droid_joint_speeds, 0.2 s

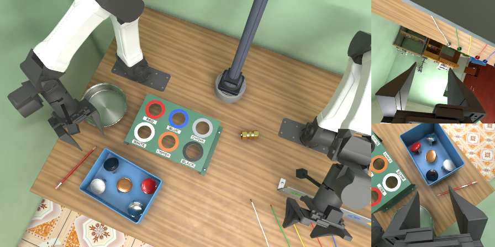R joints -27 -6 121 59 57 91, 349 -302 124, 32 44 -84, 88 -46 9, 69. L joints -4 -38 146 13 84 9, 356 298 135, 86 -4 -50, -6 98 -18, 75. Camera 444 20 950, -28 -11 -95, -38 93 0

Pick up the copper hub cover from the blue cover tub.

[0.45, 0.13, -0.24, -0.02, 0.37, -0.10, 0.12, 0.00, 0.00, 0.00, 0.00, 0.00, 0.00, 0.00]
